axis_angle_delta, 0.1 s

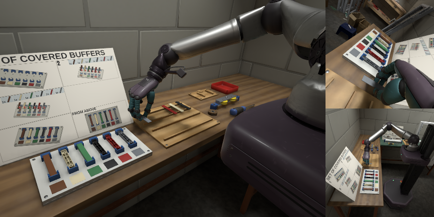R 518 124 57, -1 4 -100, -13 99 4, 10, tips 15 34 124, 24 59 125, 6 60 125, -10 42 56, -21 41 51. Base. Camera -33 405 398, 74 -50 -45, -53 -85 6

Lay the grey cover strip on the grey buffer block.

position: -3.0 5.7 -0.2; rotation: 1.00 0.07 -0.01 0.2; gripper: 0.0; thumb: 0.1 1.3 -0.4; index: -0.2 -0.7 -0.3; middle: -0.1 -0.6 -0.3; ring: -0.1 0.1 -0.1; little: 0.0 0.1 0.0
base: 0.0 0.0 0.0
